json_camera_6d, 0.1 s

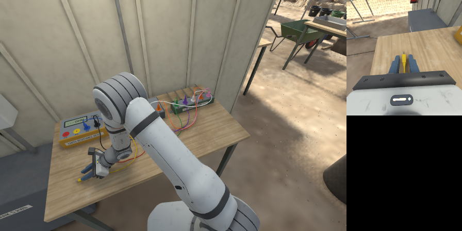R -401 268 704, -82 56 16, -34 -68 65, 24. Base. Camera 732, 0 -69 -72
{"arm": {"position": [-0.401, 0.268, 0.704], "rotation": [-0.470, -0.474, -0.744, -0.337, -0.683, 0.648], "gripper": 0.024}, "base": [0.000, 0.000, 0.000]}

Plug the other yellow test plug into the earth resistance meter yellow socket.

{"arm": {"position": [-0.414, 0.283, 0.709], "rotation": [-0.472, -0.477, -0.741, -0.330, -0.684, 0.650], "gripper": 0.024}, "base": [0.000, 0.000, 0.000]}
